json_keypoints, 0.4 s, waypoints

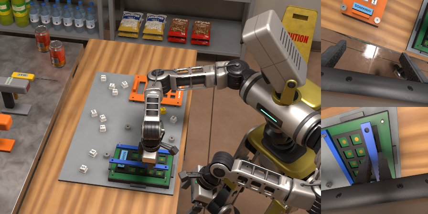R 469 -201 98, -7 -7 -99, 71 70 -10, 15. L 540 65 234, 33 -27 -90, -64 -77 0, 110. Base. Camera 1147 654 1472, -45 -55 -70, -79 61 3
{"right": {"points": [478.0, -192.8, 216.9, 456.9, -213.5, 99.3, 481.8, -189.0, 95.8]}, "left": {"points": [500.1, 97.4, 342.5, 498.6, 14.4, 234.2, 581.3, 114.8, 234.2]}, "base": [0.0, 0.0, 0.000]}

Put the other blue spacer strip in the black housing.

{"right": {"points": [493.3, -171.1, 202.4, 478.2, -186.0, 83.8, 492.5, -172.1, 82.0]}, "left": {"points": [499.6, 97.3, 342.7, 498.1, 14.2, 234.4, 580.9, 114.5, 234.3]}, "base": [0.1, -0.1, 0.000]}
